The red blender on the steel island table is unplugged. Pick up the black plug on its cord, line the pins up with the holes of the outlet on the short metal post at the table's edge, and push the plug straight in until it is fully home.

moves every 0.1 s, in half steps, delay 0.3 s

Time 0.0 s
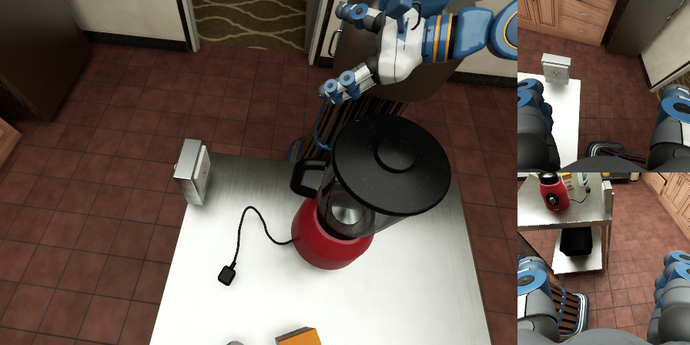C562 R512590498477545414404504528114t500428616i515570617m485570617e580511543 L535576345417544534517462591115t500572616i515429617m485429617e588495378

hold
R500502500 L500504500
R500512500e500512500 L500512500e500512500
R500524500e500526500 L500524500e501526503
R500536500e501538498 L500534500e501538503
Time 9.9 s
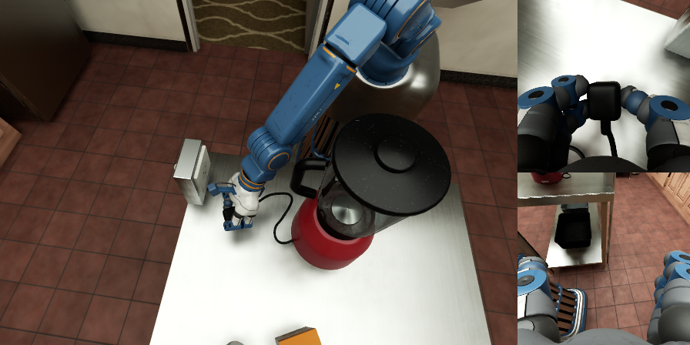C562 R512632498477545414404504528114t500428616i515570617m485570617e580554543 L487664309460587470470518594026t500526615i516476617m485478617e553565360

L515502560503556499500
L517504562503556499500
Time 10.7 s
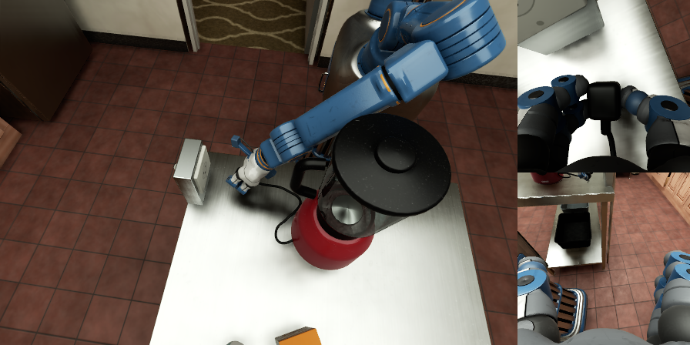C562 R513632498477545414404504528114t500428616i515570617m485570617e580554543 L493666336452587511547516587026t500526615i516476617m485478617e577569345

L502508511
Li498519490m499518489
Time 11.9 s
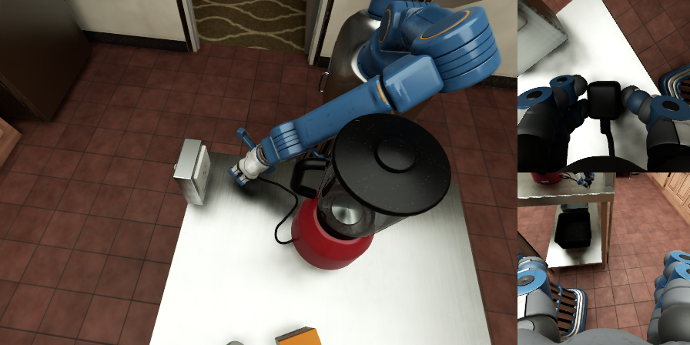C562 R512632499477545414404504528114t500428616i515570617m485570617e580554543 L494670343454587518559515579031t500528616i516474618m485476618e578573342

L499496504483496479500t500506501m499491500
L501496503478494471500t500501500m499496500
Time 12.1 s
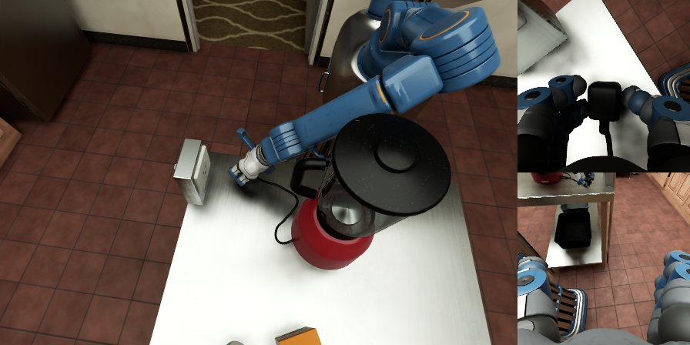C562 R512632498477545414404504528114t500428616i515570617m485570617e580554543 L494670343455587518559515579033t500530615i516474617m486475617e578573342

L501494503474494466500m500499500
L499494502472494462500m500501500
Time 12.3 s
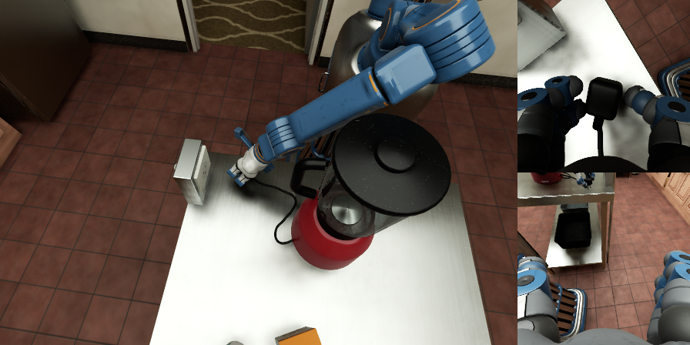C562 R513632498477545414404504528114t500428616i515570617m485570617e580554543 L494670343460591513559515579043t500534615i515469617m485469617e574570344

L497494501469492460500t500499500e436494549
L499494502469492460500
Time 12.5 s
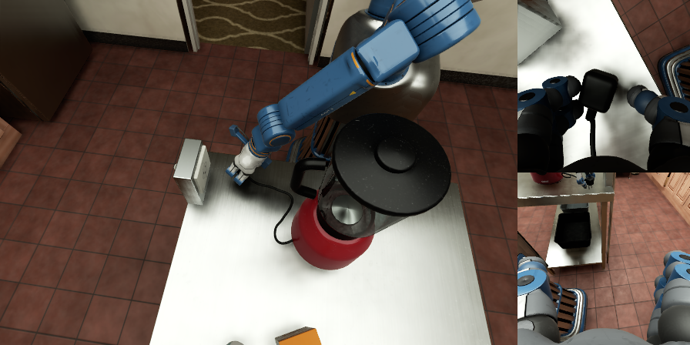C562 R512632499477545414404504528114t500428616i515570617m485570617e580554543 L494670344474596502559515579045t500535616i515468617m485466617e563564354

L499494502473494465500
L499496502478496471500
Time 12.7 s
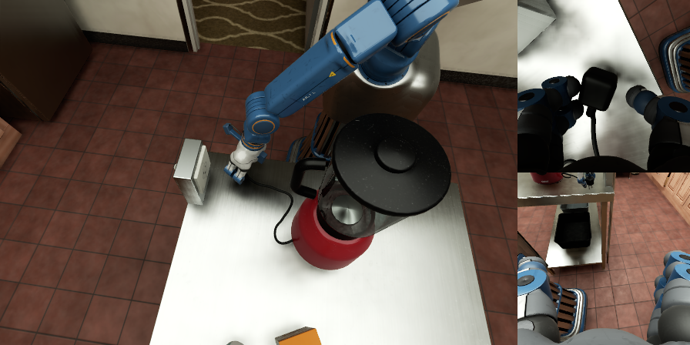C562 R512632499477545414404504528114t500428616i515570617m485570617e580554543 L494669344484599494559515579045t500535616i515467617m485467617e559563357

L500498500483496479500
L502498501488496485500
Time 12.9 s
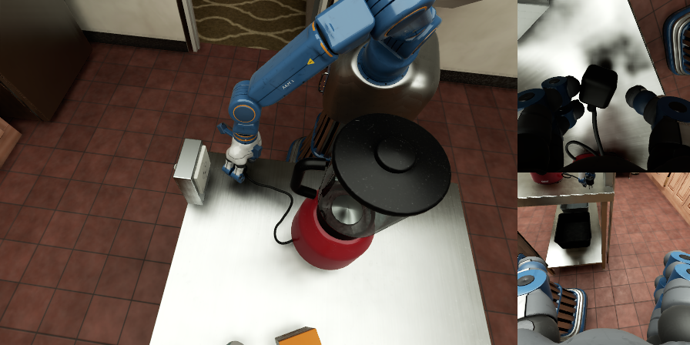C562 R512632499477545414404504528114t500428616i515570617m485570617e580554543 L493668344499598482559515579044t500534616i515467617m485467617e553563361

L502500501494498491500
hold
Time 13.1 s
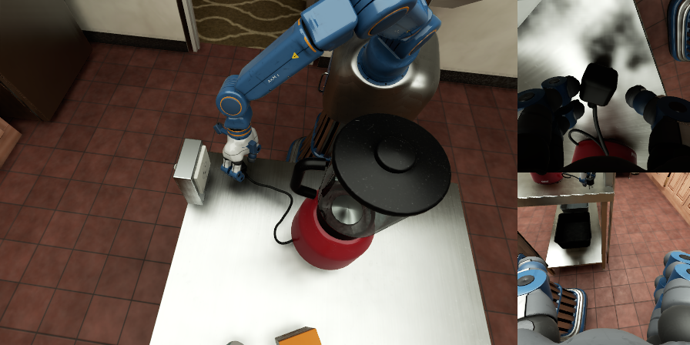C562 R512632499477545414404504528114t500428616i515570617m485570617e580554543 L493668344508597475559515579044t500534616i515467617m485467617e548565364

hold
hold
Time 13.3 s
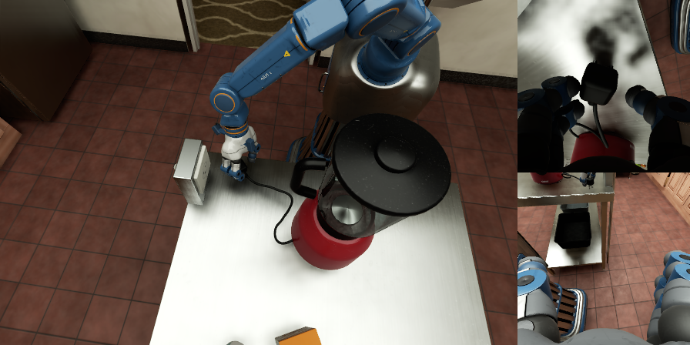C562 R512632499477545414404504528114t500428616i515570617m485570617e580554543 L493668345513595472559515579044t500534616i515467617m485467617e546566365

L496500502499512502500
L492500504499526502500
L492500504498530499500
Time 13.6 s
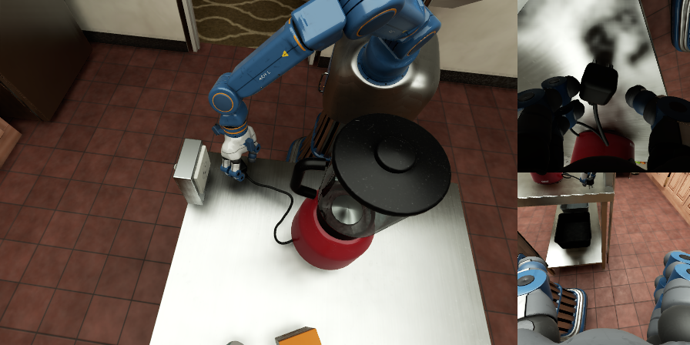C562 R512632498477545414404504528114t500428616i515570617m485570617e580554543 L493668344514595471559515579044t500534616i515467617m485467617e545567366

L491498503498530499500
L491500503497526501500
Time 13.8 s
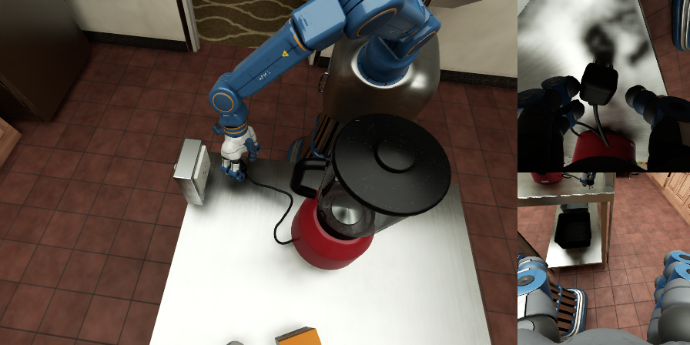C562 R512632498477545414404504528114t500428616i515570617m485570617e580554543 L493668344513595470562516577044t500534616i515467617m485467617e545566366

L493500503499522502500
L497500501500514500500
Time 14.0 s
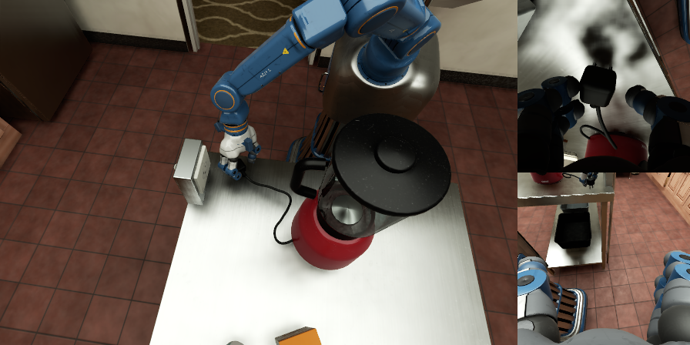C562 R512632499477545414404504528114t500428616i515570617m485570617e580554543 L492668345509595469570516570044t500534616i515467617m485467617e545566366

hold
hold
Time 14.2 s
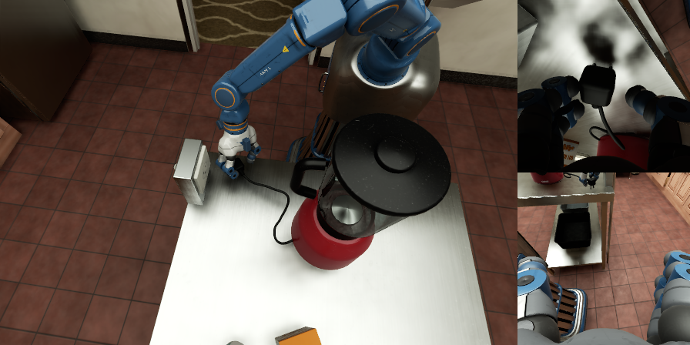C562 R512632498477545414404504528114t500428616i515570617m485570617e580554543 L491668345506594467577517562044t500534616i515467617m485467617e545565366

L491500506509490508500t500498500i500503500m500502500
L483500511517482518500t500496500i500505500m500505500
